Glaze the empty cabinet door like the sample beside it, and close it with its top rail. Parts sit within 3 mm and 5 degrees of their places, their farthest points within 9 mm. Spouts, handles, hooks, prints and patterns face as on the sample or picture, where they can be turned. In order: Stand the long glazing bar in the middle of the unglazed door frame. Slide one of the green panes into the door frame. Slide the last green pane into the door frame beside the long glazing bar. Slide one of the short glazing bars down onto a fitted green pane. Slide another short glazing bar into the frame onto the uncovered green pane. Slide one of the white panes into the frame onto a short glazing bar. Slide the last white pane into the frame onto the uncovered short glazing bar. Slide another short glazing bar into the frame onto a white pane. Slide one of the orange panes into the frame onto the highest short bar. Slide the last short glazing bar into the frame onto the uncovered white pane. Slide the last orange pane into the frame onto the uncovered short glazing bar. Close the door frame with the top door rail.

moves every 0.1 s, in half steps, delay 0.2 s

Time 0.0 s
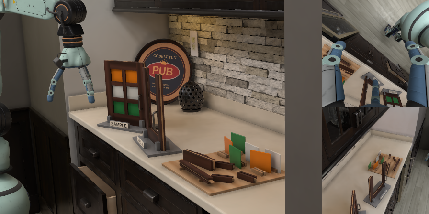C512 R434573647501600500439501579142t500418647i571541647m429541647e357504689

hold
B501499501
B502495502
B504490504
B507485507
B509481510
B511477512
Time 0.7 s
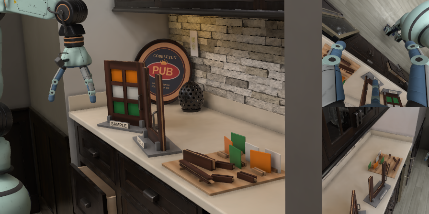C512 R435573647501600499438501579142t500418647i571541647m429541647e359504688

B513473513
B515470514
B516467516
B517466517
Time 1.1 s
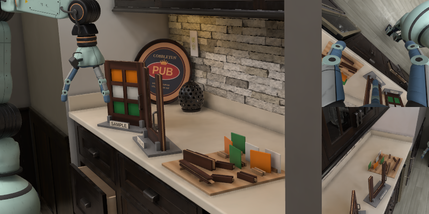C512 R446573645501600499436501577142t500418647i571541647m429541647e369504684

B517464518
B518464518
B518463518
B518464518
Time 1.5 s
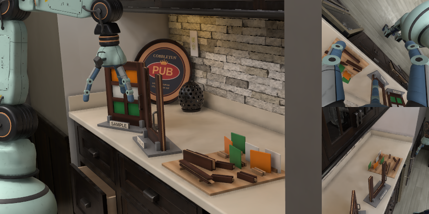C512 R463573642501600500432501573142t500418647i571541647m429541647e384504677

B517464517
B516466516
B515469515
B514472514
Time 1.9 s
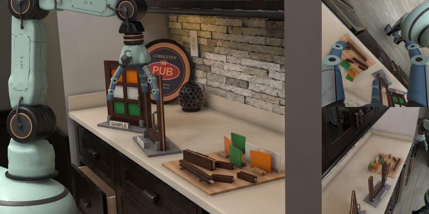C512 R481573641501600500428501569142t500418647i571541647m429541647e400504671

B512475513
B510479511
B508484508
B506488506
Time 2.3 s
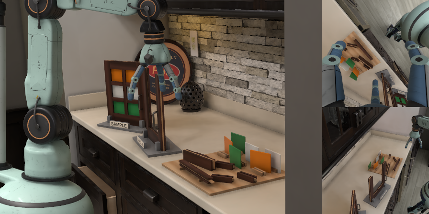C512 R496573640501600500425501566142t500418647i571541647m429541647e413504667

B503493503
hold
hold
hold
